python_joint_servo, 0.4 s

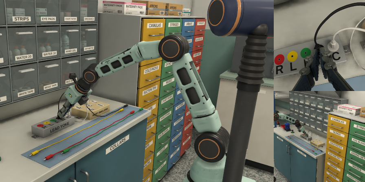R joints -5 24 6 95 -18 24 19, 704 92 953, 63 3 -78, 6 -100 2, 5. Torso joints 218. Base. Camera -214 887 1431, 52 -80 -29, -83 -56 6
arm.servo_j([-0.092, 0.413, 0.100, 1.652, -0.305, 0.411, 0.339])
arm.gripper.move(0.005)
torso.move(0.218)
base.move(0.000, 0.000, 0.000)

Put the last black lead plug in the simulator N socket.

arm.servo_j([-0.135, 0.158, 0.095, 1.760, -0.410, 0.583, 0.292])
arm.gripper.move(0.026)
base.move(-0.001, 0.000, 0.000)
